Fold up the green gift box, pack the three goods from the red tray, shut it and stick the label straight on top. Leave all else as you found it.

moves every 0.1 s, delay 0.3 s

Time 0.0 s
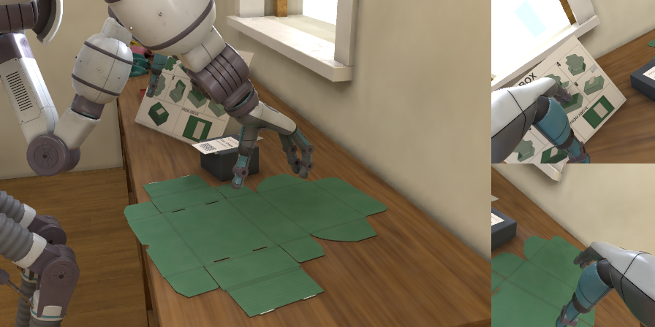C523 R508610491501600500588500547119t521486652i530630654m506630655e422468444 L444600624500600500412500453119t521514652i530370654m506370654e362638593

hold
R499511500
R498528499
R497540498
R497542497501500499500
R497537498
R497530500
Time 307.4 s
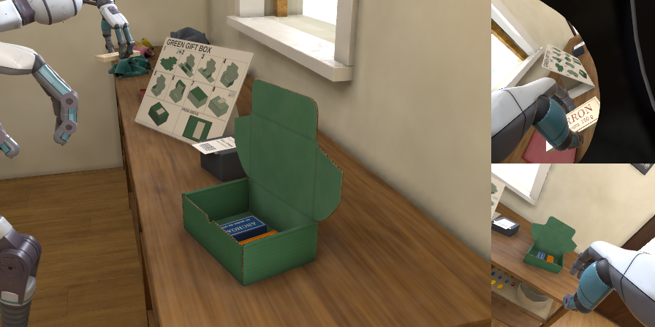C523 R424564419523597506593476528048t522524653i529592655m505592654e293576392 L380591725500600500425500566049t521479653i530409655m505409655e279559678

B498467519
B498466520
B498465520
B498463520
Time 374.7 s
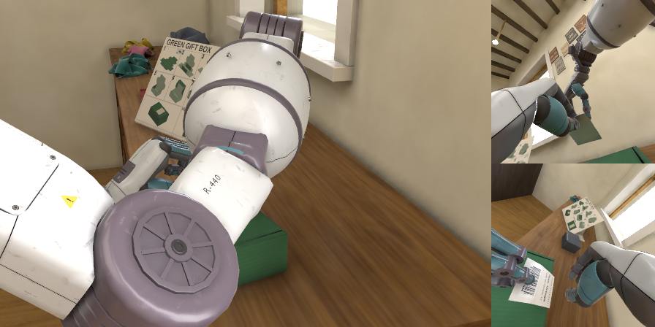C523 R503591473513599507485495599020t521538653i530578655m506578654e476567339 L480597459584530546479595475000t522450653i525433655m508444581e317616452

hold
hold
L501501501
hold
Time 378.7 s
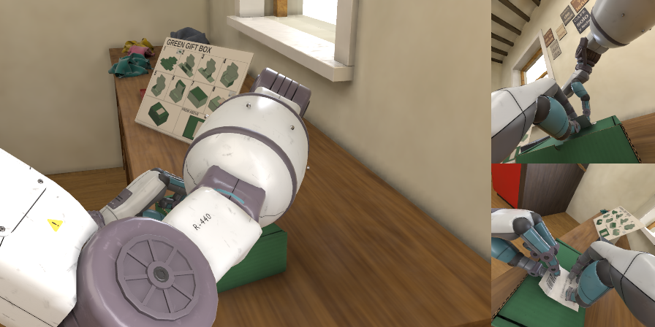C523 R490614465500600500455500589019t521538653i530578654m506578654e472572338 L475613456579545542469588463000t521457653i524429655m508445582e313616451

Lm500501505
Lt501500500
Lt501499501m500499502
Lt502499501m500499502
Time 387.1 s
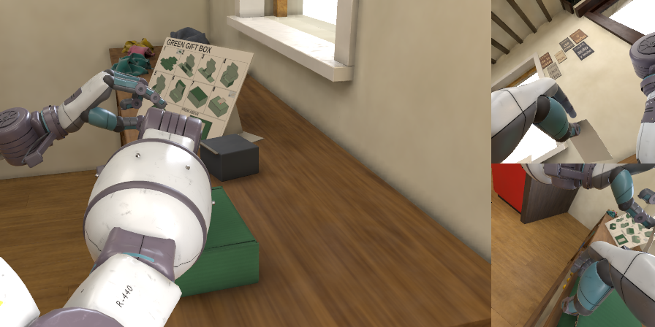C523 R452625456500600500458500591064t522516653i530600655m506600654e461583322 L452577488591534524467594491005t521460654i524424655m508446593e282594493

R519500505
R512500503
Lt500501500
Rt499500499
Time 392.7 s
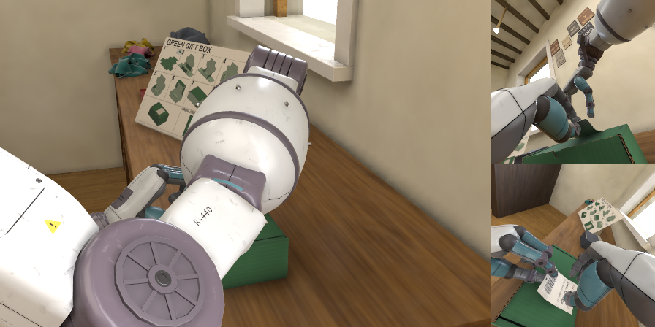C523 R494604464501600500474500596036t521530653i530586654m506586654e473571333 L477609458585534541479592468004t521459653i524424655m508446593e313617448

R500512500
R500510500
R500505500 Lt500499500
Lt500498500
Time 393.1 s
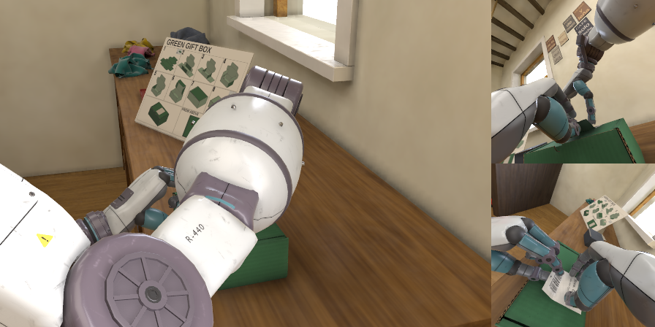C523 R492612463500600500473500596036t521530653i530586654m506586654e471573333 L477611458583539540473591467004t521460653i524424655m508446593e312617447

Rt500501500 Lt500497500
hold
hold
R500505500t499501500 L498499500499500501500t499497499e498500503
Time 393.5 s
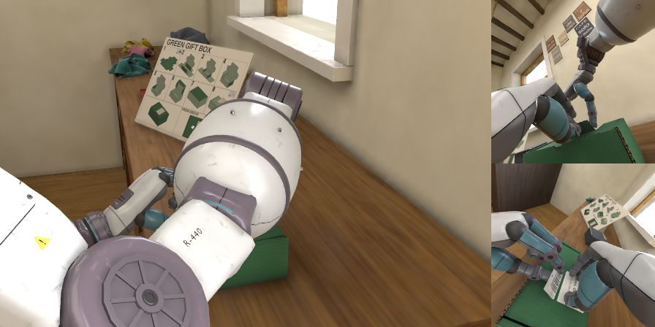C523 R492614463500600500474500596036t522529653i530586654m506586654e470574333 L477611458583539540473591467006t522462653i524424655m508446593e312617447

L496499499499499502500e497499505
Rm500501501 L494498499499500503500
L493497498499500504500
L491498497499500505500t499494499
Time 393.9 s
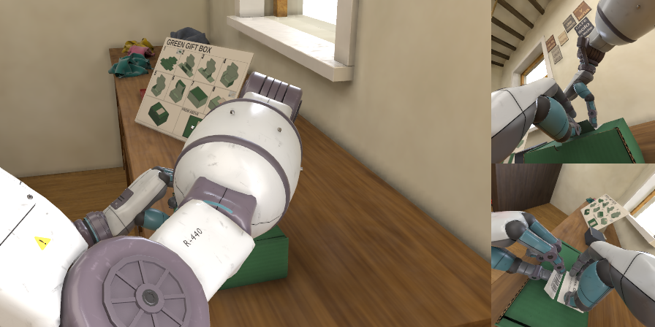C523 R492614463500600500474500596036t522529653i530586654m506586654e470574333 L476612458583540540473590467006t522461654i524424655m508446593e311617447

L490498496498500504500
Rt497501500 L489498496498500504500t500493498
Rm499502501 L488498496499500503500
Rm499503501 L487498496t500493498
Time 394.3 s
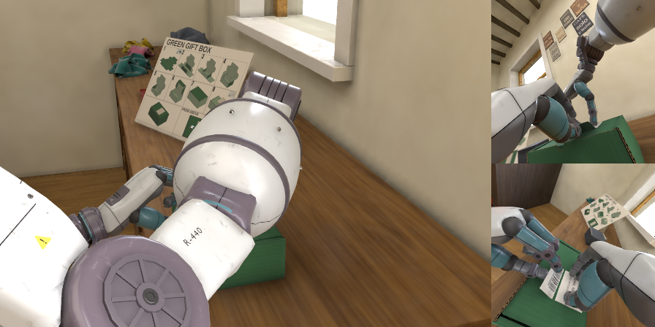C523 R492614464500600500474500596035t523530653i530586654m506585654e470574333 L474612457580545540468588465007t521463654i524424655m508446593e309617446

Rt496499500 L487499496t500500499
L493500498t500503501
Lt500504501
Rt496498500
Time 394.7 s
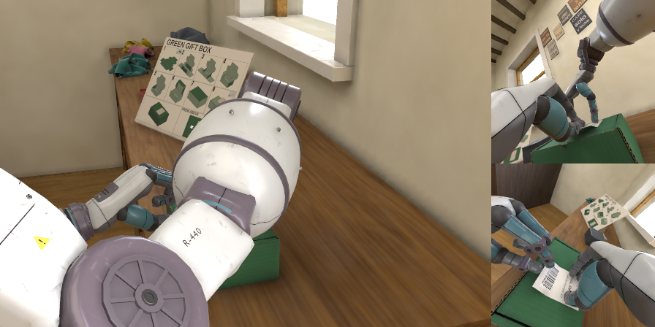C523 R492614464500600500474500596034t523531653i530586654m505586654e470574333 L469611455578548539465586464001t521456652i524424655m508446593e304616444

Rm501503501
hold
hold
Rt496497501m500503502
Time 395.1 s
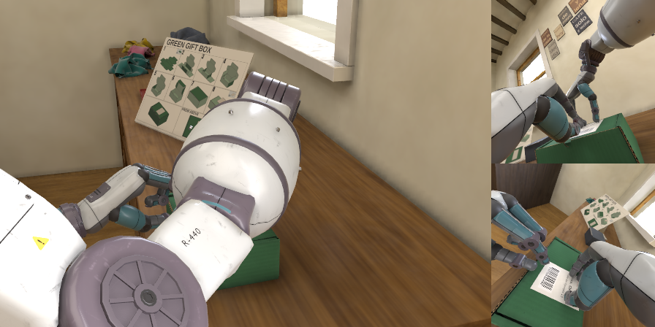C523 R492614464500600500474500596034t522531653i530586654m505586654e470574333 L467611455578548539465586464003t521459653i524424655m508446593e302616443

L502501501
hold
Rt495497500
Rt495496500m500504501
hold
R502504499 L494492503t500504500i499496500
R502500500 L481476507t500507500i499493500
R501496500t497496500 L472466514500501501500t500510500i498490500e473493513
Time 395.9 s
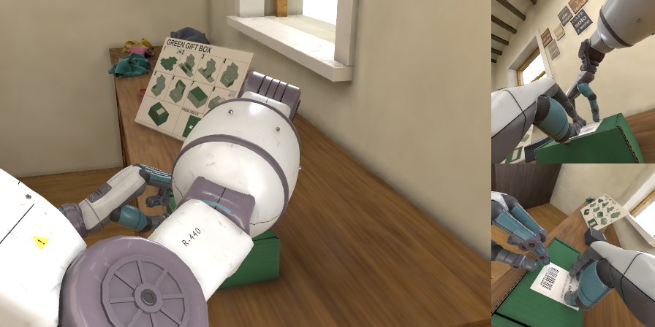C523 R492614464500600500474500597035t521531653i530586654m506585655e470574333 L467611455578548539465586464004t521460653i524424655m508446593e302616444

R499491500t499498500m500503501 L470465523501502502500t500511500i498489500
R493487499t503501500m500499500 L473470533502505502500t500511500i498489500
R485488496t504503500m500497499 L475477541503508504500t500511500i499489500
R477492493 L476481545504510505500t500509500i499491500
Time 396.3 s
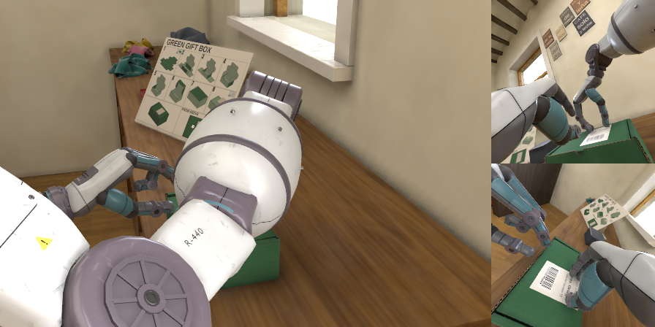C523 R492613463500600500474500596039t518528653i530586654m506589655e471574333 L460603458578549539464586464014t521466653i523418655m509446593e296615446

R472496492 L476481546504510506500i500495500
R473502492 L476481545504510506500
R478507493 L477481544504510505500
R485510495e496503491 L482486535503508504500e477453551
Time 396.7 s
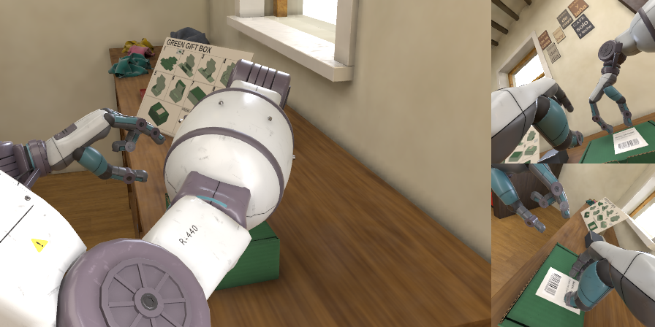C523 R486608462500600500474500596037t521529653i530586654m506587655e470573330 L449592473579552532455585472034t521479653i521404655m509446593e283606469

R493511497 L491493518e489475524
R498511498 L498499504e497494506
R500509499 Le501501499
R500506500
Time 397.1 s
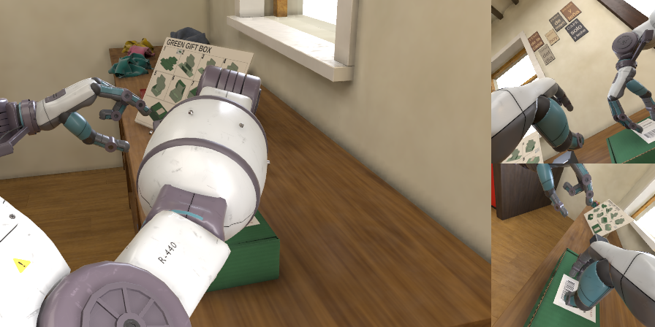C523 R477610459500600500474500596036t521530653i530586654m506587655e468575326 L440584491579557524446582483037t521482653i521402655m509446593e271584499

R500505501
hold
R500502500
R500500500
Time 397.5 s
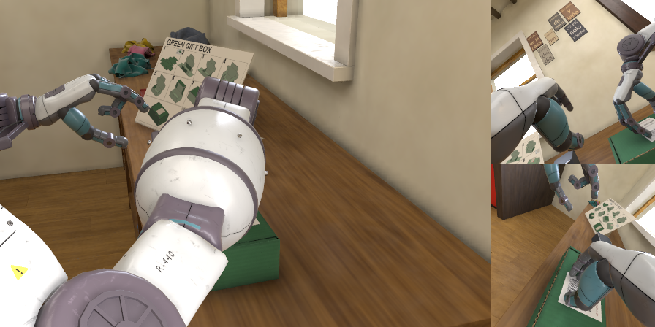C523 R477614459500600500474500596036t521530653i530586654m506586655e467576325 L440584492579557524446582484037t521482653i521402655m509446593e270582500

R500496500
R500491500
R500485500
R500478499500501500500
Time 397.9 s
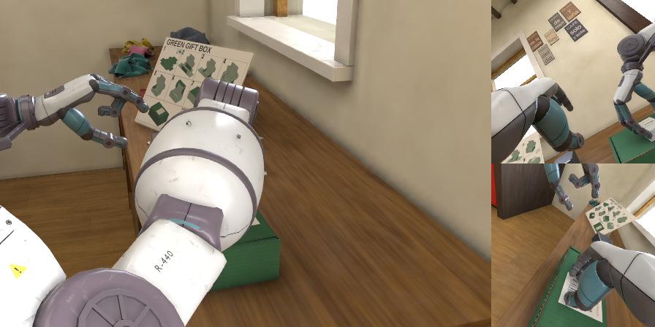C523 R476614459500600500474500596036t521529653i530586654m506586654e467576325 L439584492579557524446582483037t521482653i521402655m509446593e270582500

R502468498500502499500
R507463494501504498500
R514464487502507497500
R519468480502510496500 L500500500500500501500
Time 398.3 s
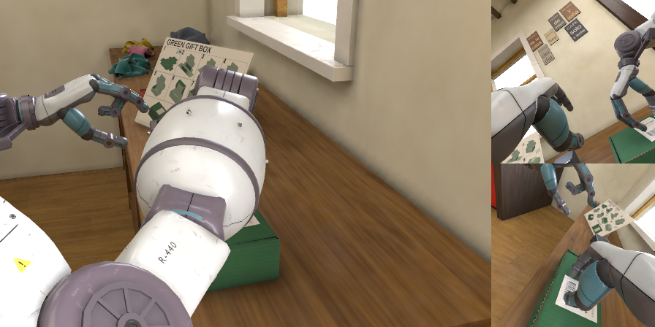C523 R476608459500600500474500597036t521530653i530586654m506586654e469575325 L439584492579557524446582483037t521482653i521402655m509446593e270582500

R521469478502512495500
R522468479502512495500
R521469480502512495500
R517475484502509495500
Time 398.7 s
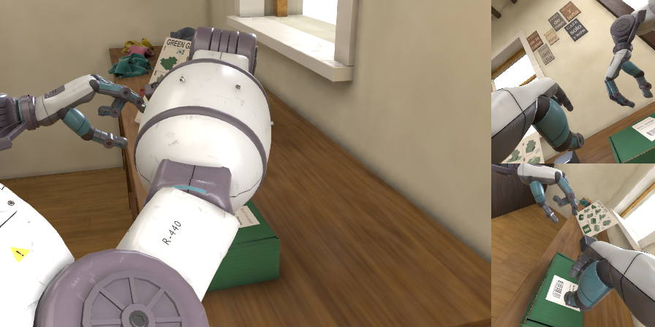C523 R482593454505600502484499599036t521530653i530586654m506586654e472569320 L439584492578557524445582483037t521482653i521402655m509446593e271582501

R509487492501505497500
hold
hold
hold
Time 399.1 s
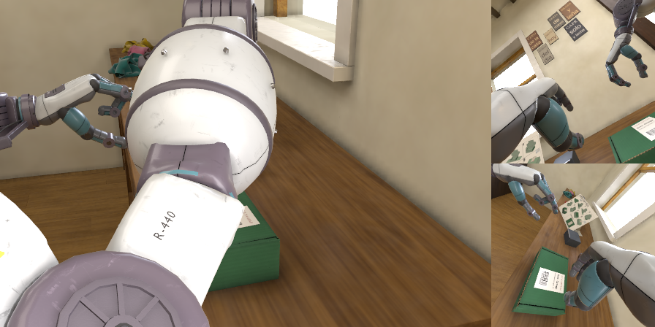C523 R491580446513599504500496600036t521530653i530586654m506586654e473564311 L439584492578557524445582483037t521482653i521402655m509446593e271581501

hold
hold
L499500500
hold
